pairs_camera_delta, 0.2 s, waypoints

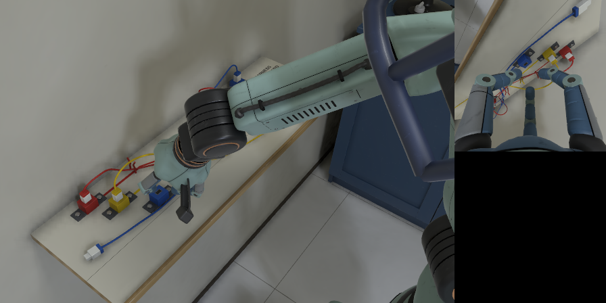R -111 52 837, -38 35 85, -82 -55 -14, 33, tips 0 -25 146, 21 12 147, -22 12 147. Base. Camera 728, 0 -71 -70

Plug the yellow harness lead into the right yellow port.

position x=+32 y=-21 z=+22 rotation rx=+2.0 ry=+0.7 rz=-11.3 grip=+1 thumb thumb_x=+0 thumb_y=+0 thumb_z=+0 index index_x=+1 index_y=+1 index_z=-1 middle middle_x=-1 middle_y=+0 middle_z=+0 | base forward=+0 left=+0 turn_left=+0.0
